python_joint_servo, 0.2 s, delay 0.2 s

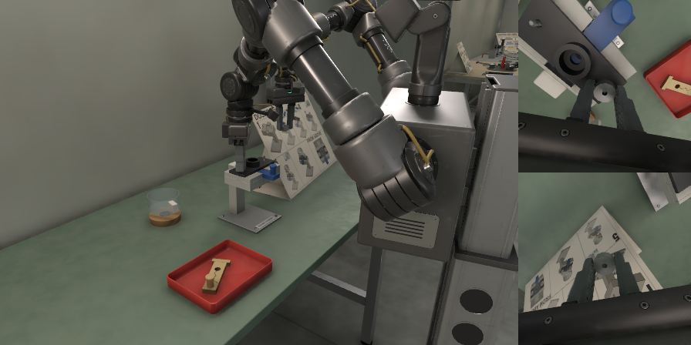R joints 144 29 -123 120 -65 38 -148, 438 -228 235, 0 0 -100, 61 79 0, 27. L joints 141 -4 -131 103 -36 41 -143, 471 23 189, 0 0 -100, -33 94 0, 27. Torso joints 614. Camera 40 915 570, 36 -85 -38, -92 -39 0
right.servo_j([2.508, 0.513, -2.155, 2.087, -1.127, 0.660, -2.576])
right.gripper.move(0.027)
left.servo_j([2.460, -0.068, -2.292, 1.795, -0.620, 0.708, -2.490])
left.gripper.move(0.027)
torso.move(0.614)

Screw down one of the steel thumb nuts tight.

right.servo_j([2.509, 0.514, -2.155, 2.088, -1.127, 0.660, -2.576])
right.gripper.move(0.016)
left.servo_j([2.463, -0.071, -2.297, 1.796, -0.610, 0.709, -2.542])
left.gripper.move(0.041)
